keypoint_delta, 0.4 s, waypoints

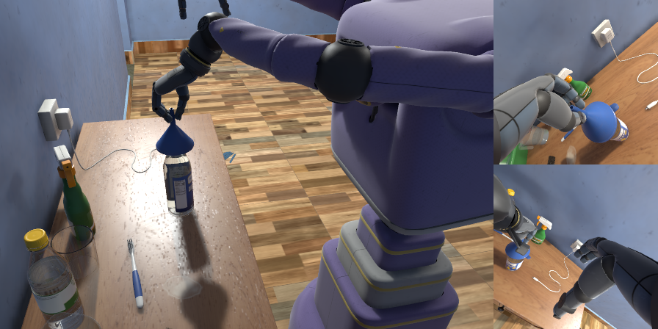R -93 193 939, 0 100 0, -98 0 -21, 83, tips 17 -11 104, 26 92 107, 7 92 107. L -155 370 759, 0 100 -1, 98 0 22, 4, tips 17 -29 105, 26 -48 106, 7 -48 106. Camera 640, 1 55 84, 100 -2 0

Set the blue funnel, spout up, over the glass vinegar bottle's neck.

R500500500500500500500500500 L500501500517500504484500497t500509500i500489500m500489500
